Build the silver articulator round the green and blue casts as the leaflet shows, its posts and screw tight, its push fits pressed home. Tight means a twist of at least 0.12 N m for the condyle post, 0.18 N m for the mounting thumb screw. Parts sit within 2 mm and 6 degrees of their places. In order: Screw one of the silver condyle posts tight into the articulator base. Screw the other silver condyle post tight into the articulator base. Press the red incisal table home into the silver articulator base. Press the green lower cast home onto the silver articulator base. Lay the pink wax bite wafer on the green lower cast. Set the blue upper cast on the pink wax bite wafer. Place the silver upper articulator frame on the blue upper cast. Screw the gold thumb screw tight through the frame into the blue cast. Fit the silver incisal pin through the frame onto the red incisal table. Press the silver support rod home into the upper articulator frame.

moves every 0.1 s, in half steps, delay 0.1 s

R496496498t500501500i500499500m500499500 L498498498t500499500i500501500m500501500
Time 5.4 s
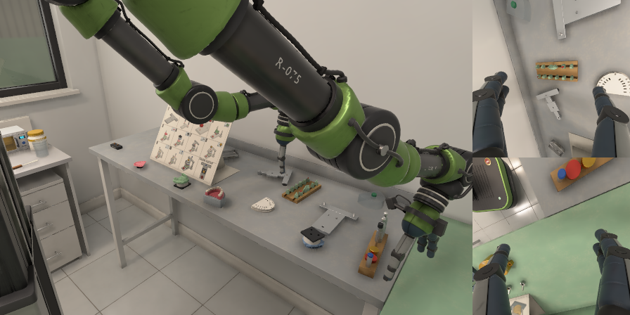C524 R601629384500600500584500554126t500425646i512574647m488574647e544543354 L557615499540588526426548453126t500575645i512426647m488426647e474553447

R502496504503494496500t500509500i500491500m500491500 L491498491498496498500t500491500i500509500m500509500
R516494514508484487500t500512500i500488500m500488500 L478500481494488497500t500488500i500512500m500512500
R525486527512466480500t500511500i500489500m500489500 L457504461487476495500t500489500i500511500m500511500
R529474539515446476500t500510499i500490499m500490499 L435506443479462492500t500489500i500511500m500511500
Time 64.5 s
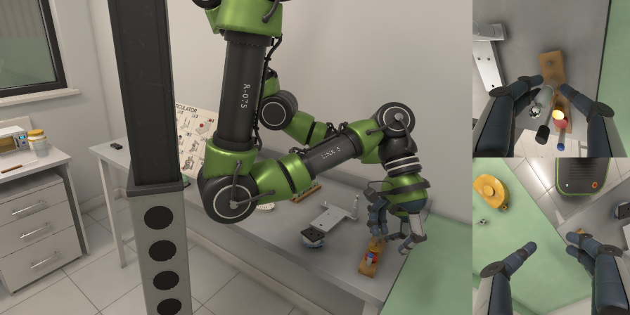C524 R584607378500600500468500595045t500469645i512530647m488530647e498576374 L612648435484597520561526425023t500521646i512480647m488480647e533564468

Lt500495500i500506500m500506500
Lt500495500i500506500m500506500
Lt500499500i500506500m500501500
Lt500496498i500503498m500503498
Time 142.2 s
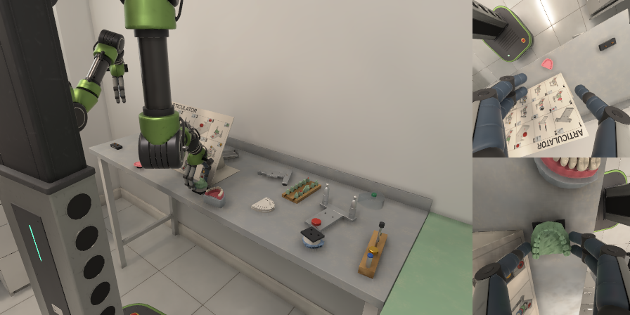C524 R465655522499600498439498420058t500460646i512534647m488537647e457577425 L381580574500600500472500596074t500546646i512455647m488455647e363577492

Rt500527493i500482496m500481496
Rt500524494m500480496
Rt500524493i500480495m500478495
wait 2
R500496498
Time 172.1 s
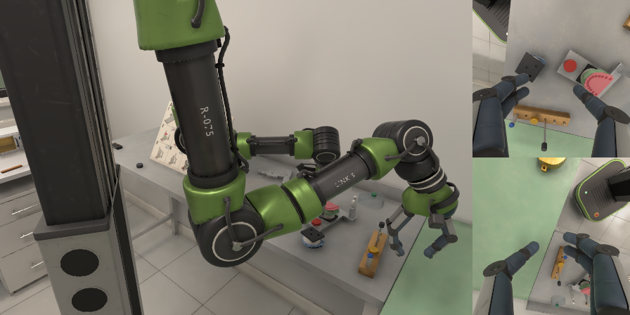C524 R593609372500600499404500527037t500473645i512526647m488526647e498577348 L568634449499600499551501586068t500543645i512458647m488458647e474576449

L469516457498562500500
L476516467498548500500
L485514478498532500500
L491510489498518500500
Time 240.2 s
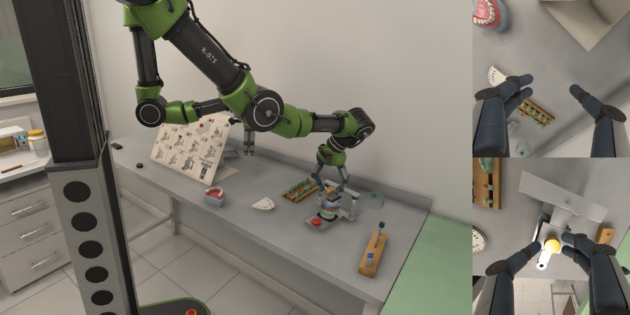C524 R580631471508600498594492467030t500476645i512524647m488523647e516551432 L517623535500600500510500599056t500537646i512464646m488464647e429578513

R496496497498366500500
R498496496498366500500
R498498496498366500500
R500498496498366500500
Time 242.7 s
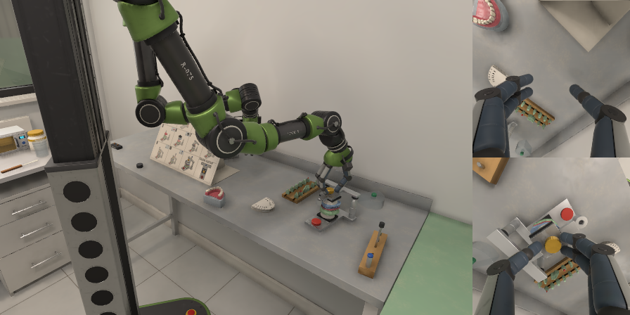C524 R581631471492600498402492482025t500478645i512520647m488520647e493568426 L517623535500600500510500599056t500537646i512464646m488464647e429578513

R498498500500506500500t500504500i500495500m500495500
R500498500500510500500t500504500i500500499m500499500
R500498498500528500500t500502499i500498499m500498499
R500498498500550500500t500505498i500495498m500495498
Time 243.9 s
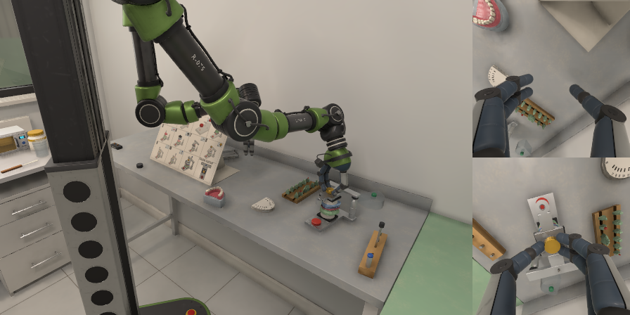C524 R581632470497600508458491590017t500482645i512516647m488517647e503559436 L516623535500600500510500599056t500537646i512464646m488464647e429578513

R496498498498640502500
R494498499500640502500
R494498499500638502500
R494498499500634502500
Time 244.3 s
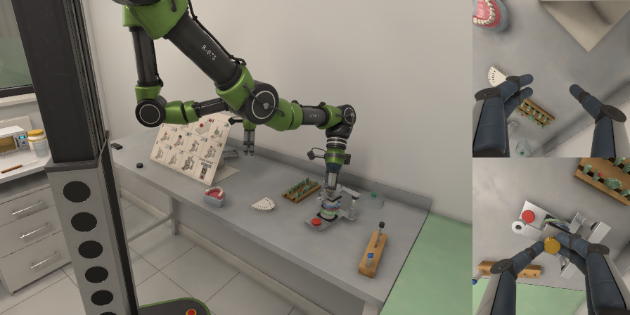C524 R581632470504600507539492592017t500482645i512516647m488517647e514549440 L516623535500600500510500599056t500537646i512464646m488464647e429578513

R494498501500616502500
R494496499502590504500
R494498499502554502500
R496498498502526502500
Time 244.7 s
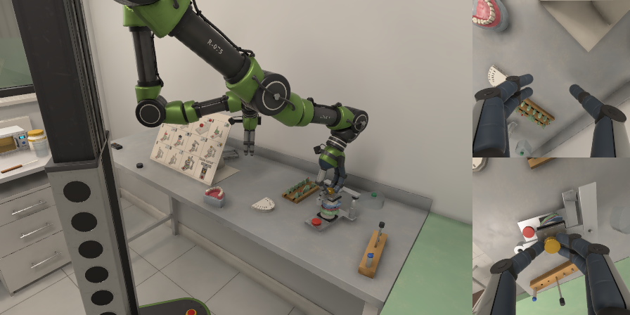C524 R580632471508600502590492543017t500482645i512516647m488517647e520545439 L517623535500600500510500599056t500537646i512464646m488464647e429578513

L498498498
hold
hold
hold
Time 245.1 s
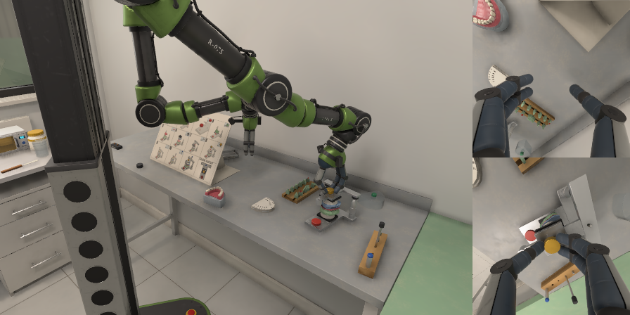C524 R580632471507600502594492533017t500482645i512516647m488517647e520545438 L517623535500600500510500599056t500537646i512464646m488464647e429578513

hold
hold
R496498497
hold
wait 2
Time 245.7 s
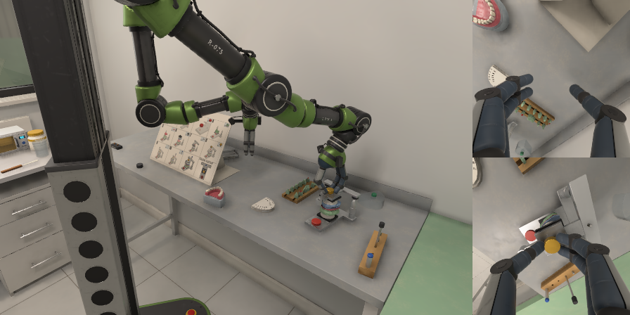C524 R580632470507600502594492533017t500482645i512516647m488517647e520545438 L517623535500600500510500599056t500537646i512464646m488464647e429578513

Rt500516493i500488495m500486495
R496502497t500526487i500480491m500478491
R496504497t500529484i500477489m500476488
R496504498t500528485m500475489
R496504498500508500500
R496504498500524500500m500476489
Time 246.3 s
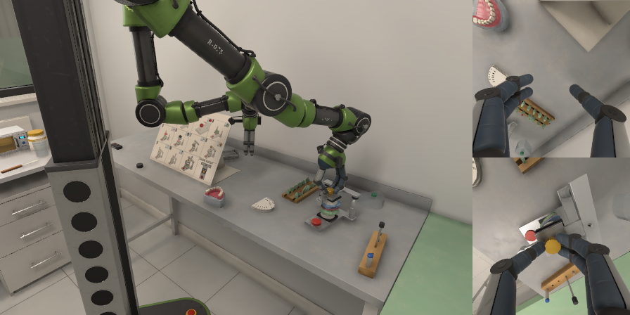C524 R580632470508600502594492533015t500484644i512515646m488516646e520545438 L516623535500600500510500599056t500537646i512464646m488464647e429578513

R496504498500538500500
R496504498500546500500
R496502498500548500500
R496502498500548502500
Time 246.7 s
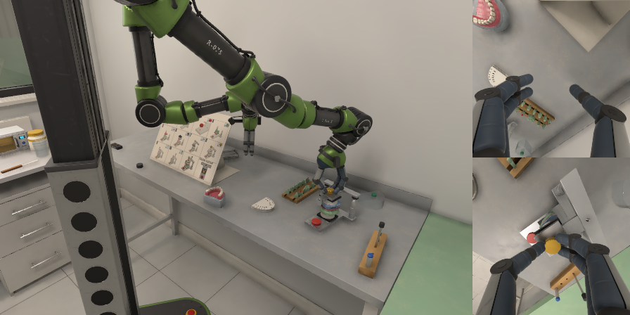C524 R580632471508600501599492515015t500484644i512515646m488516646e520546437 L517623535500600500510500599056t500537646i512464646m488464647e429578513

R496502498500548502500
R496504498502548500500
R496504498502548500500
R496504498500548500500
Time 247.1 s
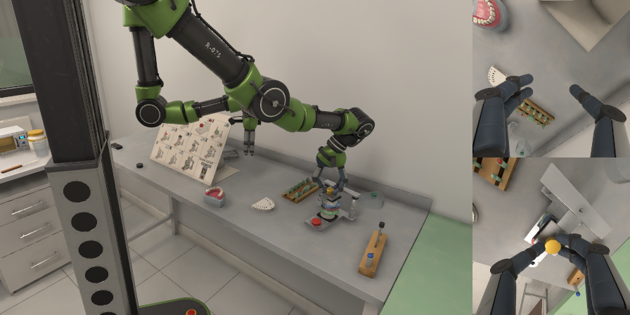C524 R580632471508600499599492486015t500484644i512515646m488516646e518548434 L517623535500600500510500599056t500537646i512464646m488464647e429578513

R498502500500546502500
R498504500500544500500
R498504498500540500500
R496504498500540500500
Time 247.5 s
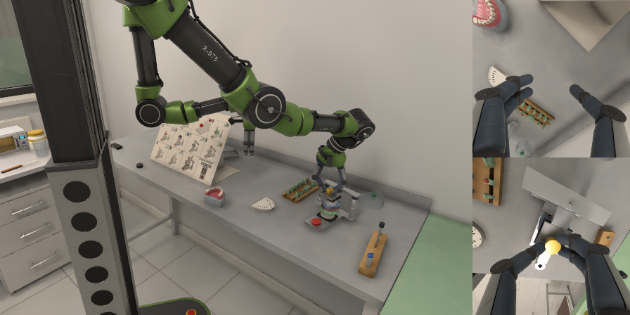C524 R580632471507600496591492460015t500484644i512515646m488516646e516551432 L517623535500600500510500599056t500537646i512464646m488464647e429578513

R496502498502538500500
R498504498502538500500
R498504498500538500500
R498504498500538502500
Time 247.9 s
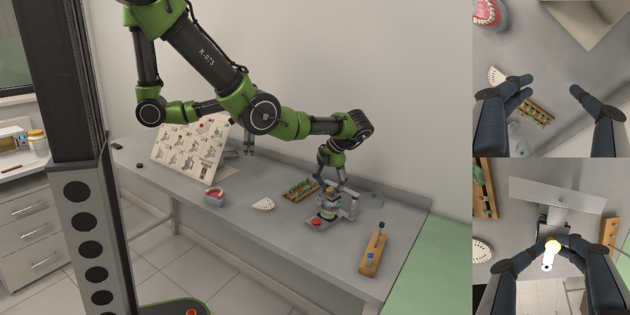C524 R580632471507600495580492440015t500484644i512515646m488516646e513554430 L517623535500600500510500599056t500537646i512464646m488464647e429578513

R498504498500534500500
R496504498502526500500
R496504498500520500500
R498504498500516500500
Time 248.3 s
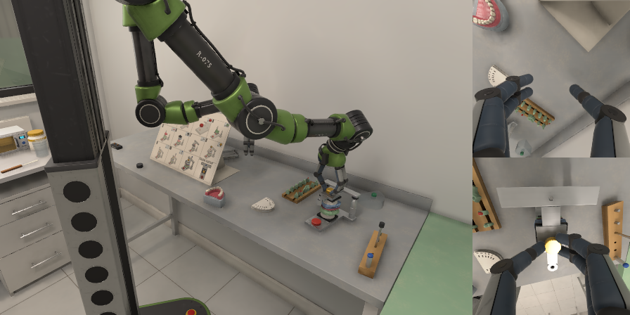C524 R580632471506600494567492426014t500484644i512515646m488516646e511557429 L517623535500600500510500599056t500537646i512464646m488464647e429578513

R496504498500514500500
R496504498500514500500
R496504498500514502500
R498504498500514502500
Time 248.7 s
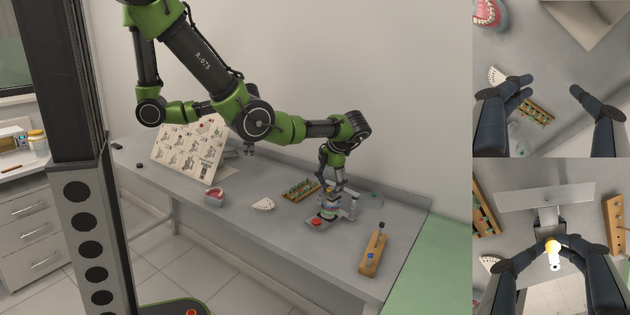C524 R580632471505600493560492421014t500484644i512515646m488516646e510558428 L517623535500600500510500599056t500537646i512464646m488464647e429578513

R498506498502514500500
R496506498502514500500
R496504498500514500500
R498504498500514500500
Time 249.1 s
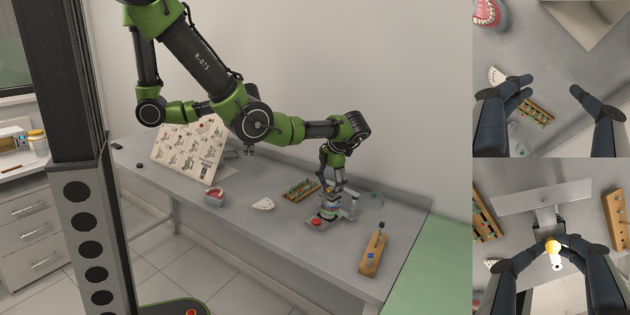C524 R580632471505600494554492416014t500484644i512515646m488516646e509558427 L517623535500600500510500599056t500537646i512464646m488464647e429578513

R498500498500496500500
hold
hold
hold
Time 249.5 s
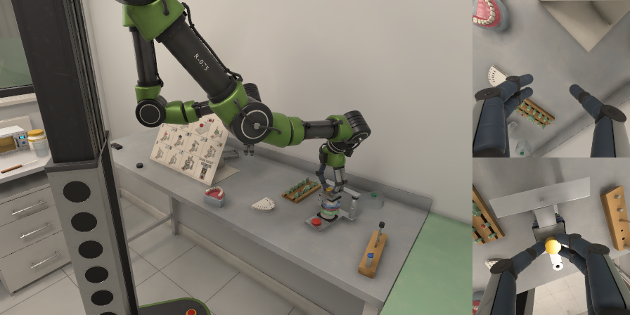C524 R580632471504600493554492416014t500484644i512515646m488516646e509558427 L517623535500600500510500599056t500537646i512464646m488464647e429578513

hold
R498500500500506500500
R500502500500516500500
R500502500500526500500
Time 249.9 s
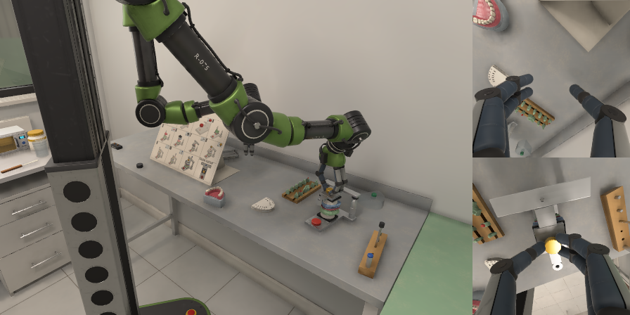C524 R580632471504600493553492416014t500484644i512515646m488516646e509558427 L517623535500600500510500599056t500537646i512464646m488464647e429578513

R500504500502534500500t500526486m500475488
R500504500502532500500
R500504500500526500500
R498498498500494500500
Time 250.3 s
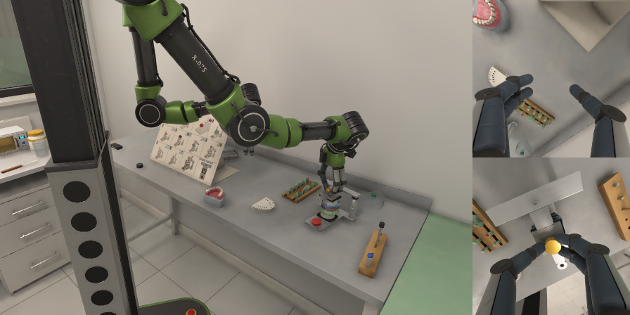C524 R581632471503600493538492408014t500484644i512515646m488516646e507560427 L516622535500600500510500599056t500537646i512464646m488464647e429578513

hold
hold
R498500500
hold
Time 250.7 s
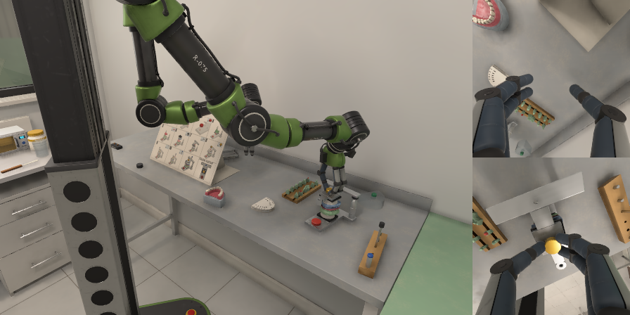C524 R581632471503600493542492410014t500484644i512515646m488516646e507560427 L517623535500600500510500599056t500537646i512464646m488464647e429578513

R498500500500500500500t500518492i500485494m500483493
R498500500500496500500t500504499i500496499m500496499
R498500500500494500500t500499500i500501500m500501500
R498500500500494500500t500498500i500502500m500502500
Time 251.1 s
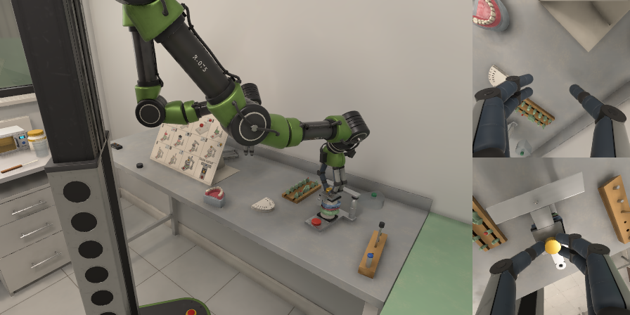C524 R581632471503600493543492410016t500483644i512516646m488517646e507560427 L517622535500600500510500599056t500537646i512464646m488464647e429578513

Rt500497500i500503500m500503500
Rt500495500i500506500m500505500
R498498498t500494501i500507500m500505500
R498498498t500493501
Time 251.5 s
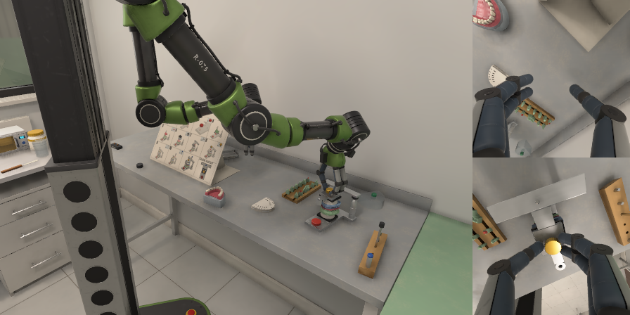C524 R581632471504600493545492411024t500479644i512520646m488521647e508559427 L517623535500600500510500599056t500537646i512464646m488464647e429578513

Rt500493501i500503500
Rt500496501
Rt500500501
Rt500502500
hold
R500498500
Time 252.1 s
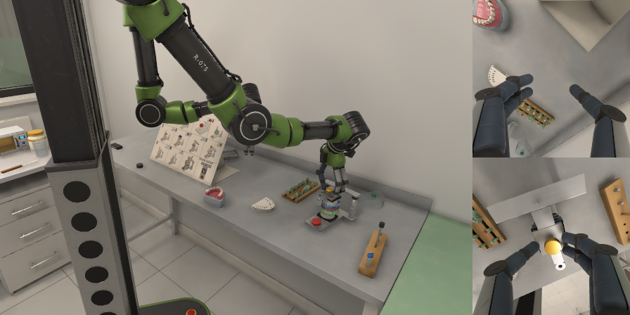C524 R581632471503600493545492411033t500474646i512524646m488524647e508559427 L517623535500600500510500599056t500537646i512464646m488464647e429578513

Rt500501500
hold
hold
R496490498500492500500t500499500
R496480498500484500500
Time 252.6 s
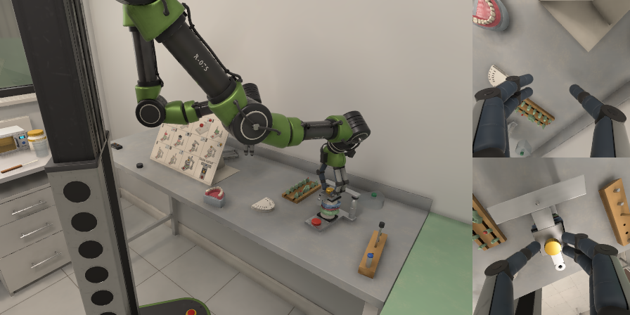C524 R581632471503600493545492411032t500475645i512524646m488524647e508559427 L517623535500600500510500599056t500537646i512464646m488464647e429578513

R499464494502474500500
R503454490502470500500
R511452474502482500500
R521458459502502500500
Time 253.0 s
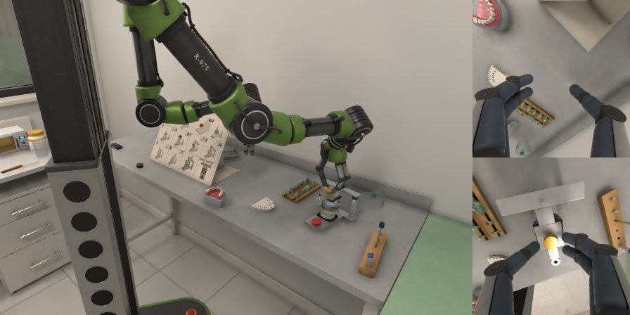C524 R581627471504600494556493418033t500474645i512524646m488524647e509559427 L517623535500600500510500599056t500537646i512464646m488464647e429578513

R533472440502532500500
R542484427502558500500
R546492416502574502500
R550494411502580502500
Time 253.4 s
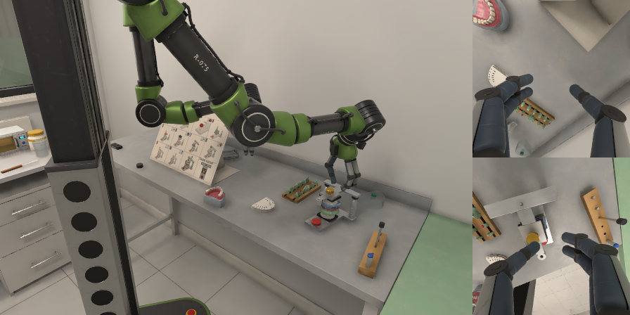C524 R586622462504600495545494411033t500474645i512524646m488524647e510559423 L517623535500600500510500599056t500537646i512464646m488464647e429578513

R550496411502582500500
R550496411502582500500
R548496414500582500500
R546496416500580500500
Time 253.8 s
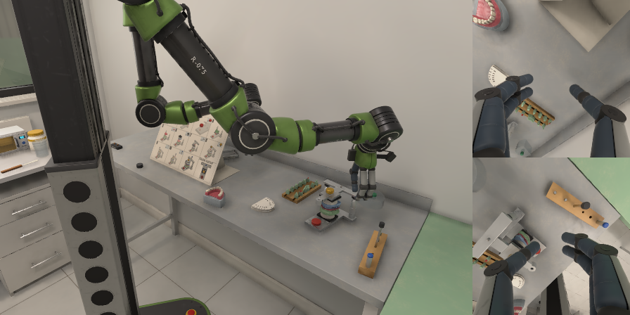C524 R596621447500600495497495400033t500474645i512524646m488524647e510560416 L517623535500600500510500599056t500537646i512464646m488464647e429578513

R542500427500572498500
R535502437500560498500
R523506457498540498500
R513506474498524498500
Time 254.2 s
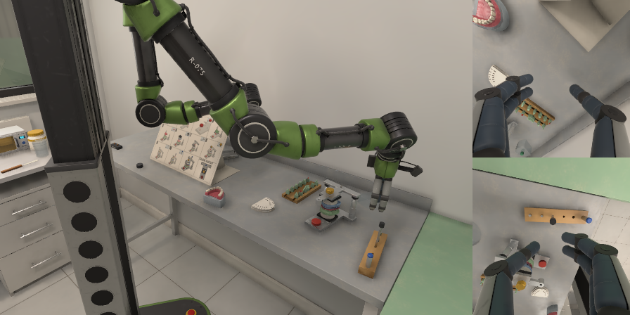C524 R604621433497600496454495411033t500474645i512524646m488524647e511560411 L517623535500600500510500599056t500537646i512464646m488464647e429578513

R505504489
hold
R498500500500502500500
R498498500
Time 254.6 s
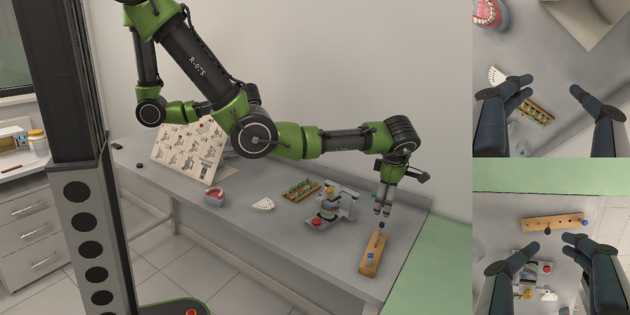C524 R606622430497600495445495417033t500474645i512524646m488524647e511560410 L517623535500600500510500599056t500537646i512464646m488464647e429578513

hold
R498498500t500503500i500498500m500498500
R502504502t500504499m500496499
R506512503t500502500m500499500
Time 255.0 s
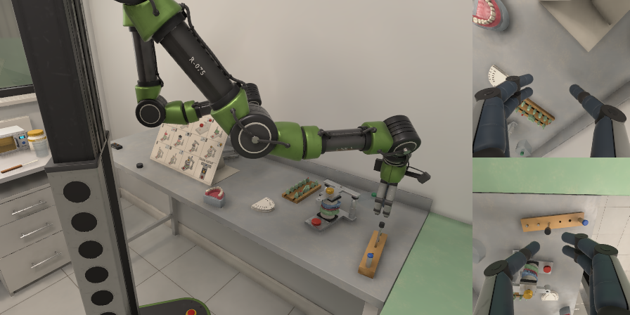C524 R606622430497600496444495417033t500474645i512524646m488524647e511560410 L517623535500600500510500599056t500537646i512464646m488464647e429578513

R509530505t500505499i500497500m500496499
R507548505t500500501i500500501m500501500
R504556503
R500554502i500501500
